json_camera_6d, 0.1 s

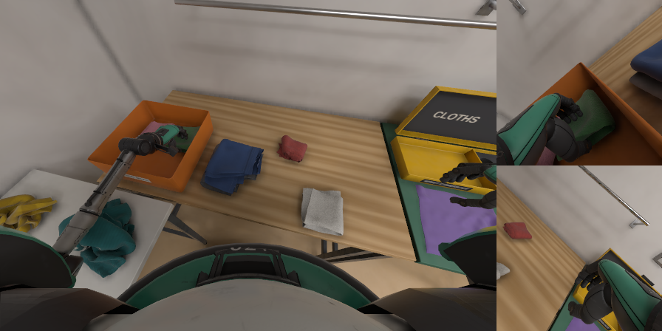R 505 58 408, 0 31 95, 0 -95 31, 35, tips 15 22 124, 21 72 126, 4 72 125, -12 72 122, -28 74 109. L -280 -95 700, 7 28 96, -25 93 -26, 46, tips 15 -15 124, 21 -76 126, 4 -75 125, -13 -77 123, -28 -79 110. Base. Head 0 54. Camera 572, 0 -54 -84
{"right": {"position": [0.505, 0.058, 0.408], "rotation": [-1.000, -0.005, -0.001, 0.005, -0.949, 0.314], "gripper": 0.035, "thumb": [0.015, 0.022, 0.124], "index": [0.021, 0.072, 0.126], "middle": [0.004, 0.072, 0.125], "ring": [-0.012, 0.072, 0.122], "little": [-0.028, 0.074, 0.109]}, "left": {"position": [-0.280, -0.095, 0.700], "rotation": [0.966, 0.221, -0.133, -0.249, 0.933, -0.258], "gripper": 0.046, "thumb": [0.015, -0.015, 0.124], "index": [0.021, -0.076, 0.126], "middle": [0.004, -0.075, 0.125], "ring": [-0.013, -0.077, 0.123], "little": [-0.028, -0.079, 0.110]}, "base": [0.000, 0.000, 0.000], "head": [-0.001, 0.948]}

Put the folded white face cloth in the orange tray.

{"right": {"position": [0.505, 0.058, 0.408], "rotation": [-1.000, -0.004, -0.004, 0.003, -0.949, 0.315], "gripper": 0.035, "thumb": [0.015, 0.021, 0.124], "index": [0.021, 0.072, 0.126], "middle": [0.004, 0.072, 0.125], "ring": [-0.012, 0.072, 0.122], "little": [-0.028, 0.074, 0.109]}, "left": {"position": [-0.281, -0.093, 0.698], "rotation": [0.966, 0.221, -0.133, -0.252, 0.923, -0.293], "gripper": 0.051, "thumb": [0.015, -0.014, 0.124], "index": [0.021, -0.080, 0.125], "middle": [0.004, -0.080, 0.125], "ring": [-0.013, -0.080, 0.122], "little": [-0.028, -0.081, 0.110]}, "base": [0.000, 0.000, 0.000], "head": [-0.001, 0.947]}
